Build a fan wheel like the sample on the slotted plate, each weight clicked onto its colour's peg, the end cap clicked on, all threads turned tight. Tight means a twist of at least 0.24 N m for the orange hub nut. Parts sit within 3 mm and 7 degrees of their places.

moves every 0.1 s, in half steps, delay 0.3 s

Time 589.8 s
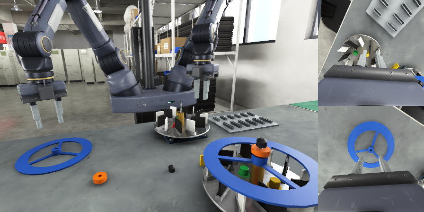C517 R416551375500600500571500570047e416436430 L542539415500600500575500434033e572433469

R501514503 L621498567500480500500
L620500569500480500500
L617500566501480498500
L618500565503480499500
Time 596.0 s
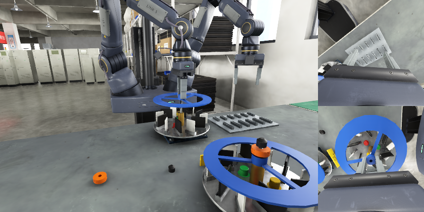C517 R521538408500600500484500599026e459435426 L599534446500600500593500462077e573427502

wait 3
R496500502
R494504501
R494506501
R497508501
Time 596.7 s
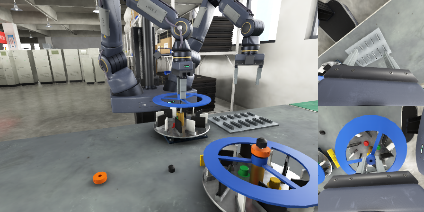C517 R521538408500600500484500599026e458435426 L599534446500600500593500462077e573427502

R497508501
R497510501
R496510499
R496508499
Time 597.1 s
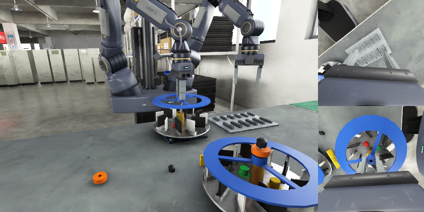C517 R521539408500600500484500599026e459436425 L599534446500600500593500462077e573427502

hold
hold
hold
R496512499
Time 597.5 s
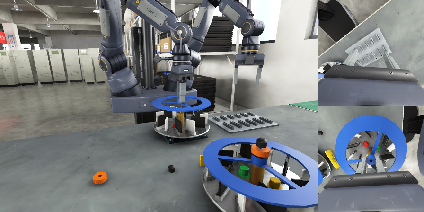C517 R521542408500600500484500599026e459436424 L599534446500600500593500462077e573427502

R494524501
R496536499
R496538499
R496532499
R496520499
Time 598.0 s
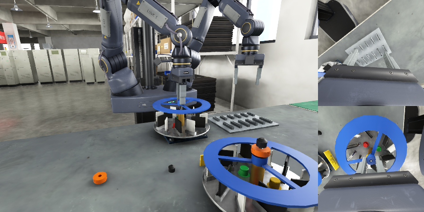C517 R521545408500600500484500599026e461438423 L599534446500600500593500462077e573427502

R496510499
hold
hold
hold
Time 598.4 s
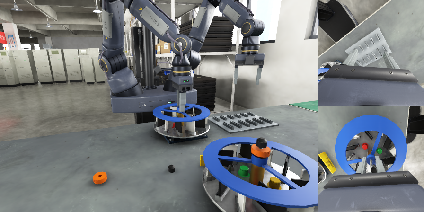C517 R521550408500600500484500599026e464439422 L599534446500600500593500462077e573427502

R497498501
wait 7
R497498501500500500511
hold
R496498499
hold
hold
hold
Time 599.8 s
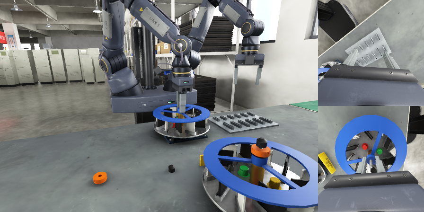C517 R521551408500600500484500599026e464440421 L599534446500600500593500462077e573427502

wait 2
R499496502
R499484502
R499472502
R498472503
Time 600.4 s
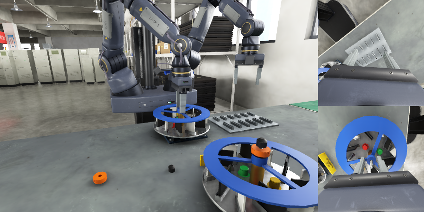C517 R520551408500600500484500599037e464440421 L599534446500600500593500462077e573427502

R494478498498500499514
R485490487500496500500
R472496471500492500500
R448498442500484500500
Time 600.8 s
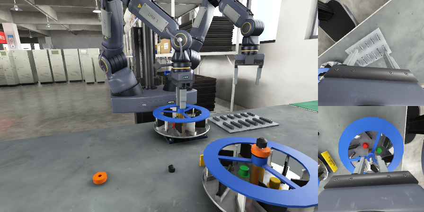C517 R520546408500600500484500599037e462438423 L599534446500600500593500462077e573427502

R425498419500476500500
R409500400500470500500
R408500397500470500500
R406498393500468500500
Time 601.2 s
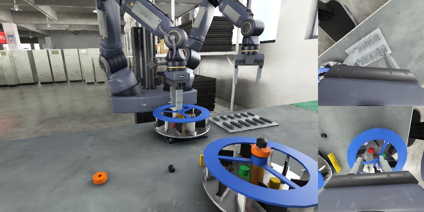C517 R511545397500600500473500596051e453438420 L599534446500600500593500462077e573427502

R405498395500468500500
R403498394498468499500
R404500392497468501500
R404500392499468502500
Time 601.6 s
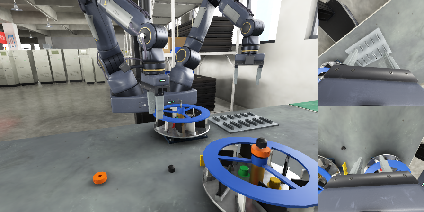C517 R492545375500600501453500588051e440443414 L599534446500600500593500462077e573427502

R408500397500470500500
R415504405500472500500
R430514422498476499500
R453540448497482501500
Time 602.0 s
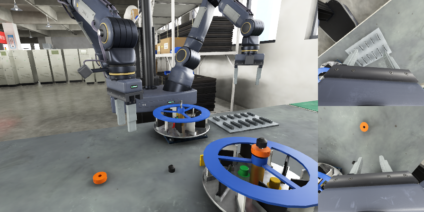C517 R473546353500600501435500576051e431450408 L599534446500600500593500462077e573427502

R475564473
R493580493
R498578499
R501558503500500500500
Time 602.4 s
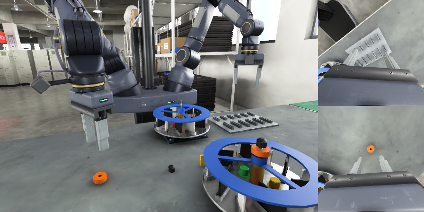C517 R463551341500600500426500567051e428457404 L598534446500600500593500462077e573427502

R501532503
R499512502
hold
hold
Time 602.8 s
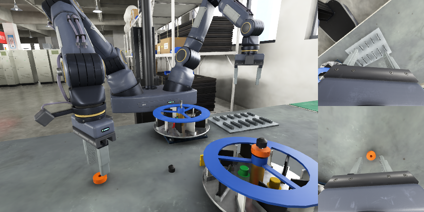C517 R462565341500600500426500567051e429464399 L598534446500600500592500462077e573427502

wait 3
R502498501
hold
hold
R501498503
hold
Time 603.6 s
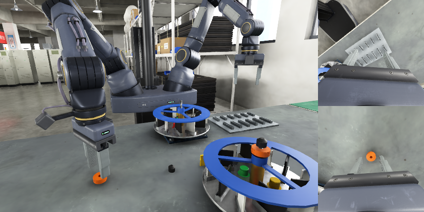C517 R462566341500600500426500567051e429465398 L598534446500600500593500462077e573427502

hold
R499506502
R498516503
R498526503
R498528503
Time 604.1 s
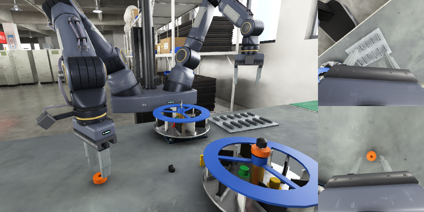C517 R463566341500600500426500567051e429465398 L598534446500600500593500462077e573427502

R499522502
R501514503500500500460
R502506501500498500460
R500500500500498500460
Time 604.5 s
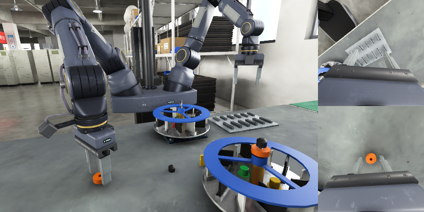C517 R462571341500600500426500567051e429468397 L598534446500600500593500462077e573427502

hold
hold
R501498503498500499460
hold
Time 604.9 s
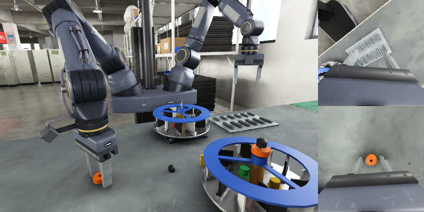C517 R462573341500600500425500566048e429469396 L598534446500600500593500462077e573427502

R499498502
R499496502
R499486502
R502468504
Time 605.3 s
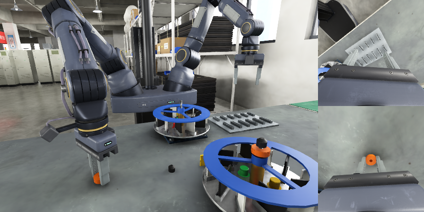C517 R463573341500600500425500566029e429469396 L598534446500600500593500462077e573427502

R513438516500494500500
R528412534502484501500
R551398560500468500500
R573396585500454500500
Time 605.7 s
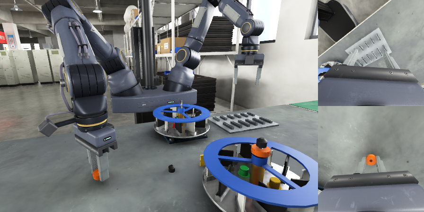C517 R463569341500600500425501566029e429467397 L598534446500600500593500462077e573427502

R587400602500446500500
R591410607502444501500
R592436610502442501500
R593464608502440501500
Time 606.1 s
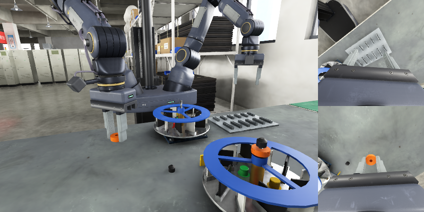C517 R475548355500600499411501546029e429453406 L598534446500600500593500462077e573427502

R593486608502442501500
R593496608501442498500
R593498608501442498500
R591500607501444498500
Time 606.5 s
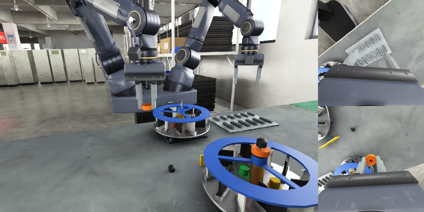C517 R494537377499600499400499506029e433443414 L599534446500600500593500462077e573427502

R584500597500448500500
R568500581500456500500
R543498554501472498500
R523498530501484498500
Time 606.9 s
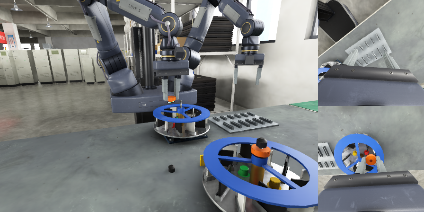C517 R512537398500600500406500466029e443442414 L599534446500600500592500462077e573427502

R508498510
R502500504
R499506502
R497512501
